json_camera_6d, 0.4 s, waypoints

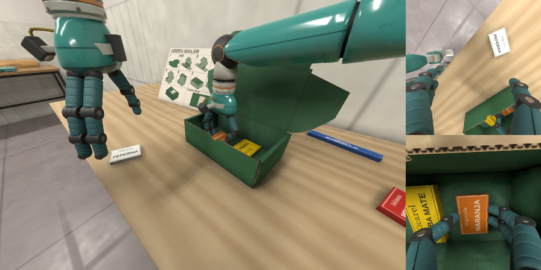R 54 6 443, -1 84 54, -68 -40 61, 49, tips 0 -33 145, 12 33 146, -12 33 146. L -154 -21 249, 0 85 53, 1 -53 85, 126, tips 0 75 145, 12 -74 147, -12 -74 147. Base. Head 0 33. Camera 270, 0 -84 -55
{"right": {"position": [0.054, 0.006, 0.443], "rotation": [-0.731, 0.366, -0.576, -0.683, -0.402, 0.610], "gripper": 0.049, "thumb": [0.000, -0.033, 0.145], "index": [0.012, 0.033, 0.146], "middle": [-0.012, 0.033, 0.146]}, "left": {"position": [-0.154, -0.021, 0.249], "rotation": [-1.000, -0.009, 0.010, 0.013, -0.533, 0.846], "gripper": 0.126, "thumb": [0.000, 0.075, 0.145], "index": [0.012, -0.074, 0.147], "middle": [-0.012, -0.074, 0.147]}, "base": [0.000, 0.000, 0.000], "head": [0.000, 0.577]}

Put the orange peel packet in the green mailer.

{"right": {"position": [0.053, 0.009, 0.446], "rotation": [-0.730, 0.361, -0.581, -0.683, -0.406, 0.607], "gripper": 0.034, "thumb": [0.000, -0.017, 0.141], "index": [0.012, 0.019, 0.144], "middle": [-0.012, 0.019, 0.144]}, "left": {"position": [-0.154, -0.021, 0.249], "rotation": [-1.000, -0.009, 0.010, 0.013, -0.533, 0.846], "gripper": 0.126, "thumb": [0.000, 0.075, 0.145], "index": [0.012, -0.074, 0.147], "middle": [-0.012, -0.074, 0.147]}, "base": [0.000, 0.000, 0.000], "head": [0.000, 0.576]}
